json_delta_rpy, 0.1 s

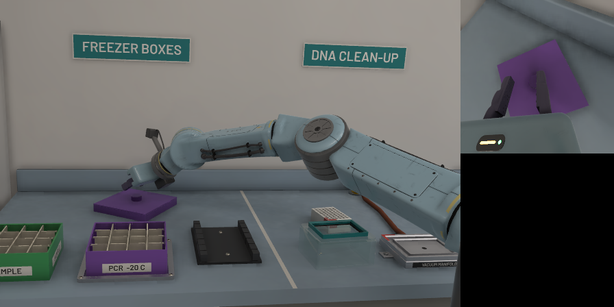R 754 517 66, 59 57 -58, 70 -72 0, 40. Camera -440 487 419, 96 -15 -23, -15 -99 4

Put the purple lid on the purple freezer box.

{"arm": {"position": {"x": -0.1, "y": -0.1, "z": -7.0}}}
